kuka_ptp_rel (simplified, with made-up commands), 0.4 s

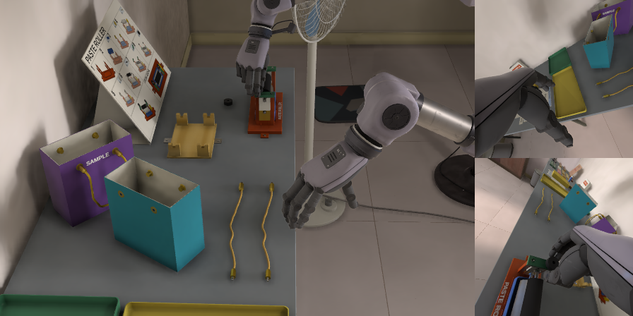R joints -13 41 97 72 -62 -63, 354 -405 129, 0 -2 -100, 54 84 -2, 31, tips 15 24 125, 23 70 125, 5 70 125, -11 40 66, -27 38 59. L joints -12 18 131 12 -81 12, 400 320 287, 0 0 -100, -100 0 0, 96, tips 15 12 123, 26 -105 124, 5 -106 125, -16 -106 122, -40 -102 103. Torso joints 663. Base. Camera 697 1204 1041, -14 -81 -57, -98 19 -3

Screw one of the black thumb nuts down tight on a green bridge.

R: PTP_REL {A1 17.02, A2 -8.48, A3 -14.20, A4 -7.29, A5 -34.82, A6 -39.63}
L: PTP_REL {A1 -0.04, A2 -0.05, A3 0.01, A4 -0.03, A5 0.01, A6 -0.03}
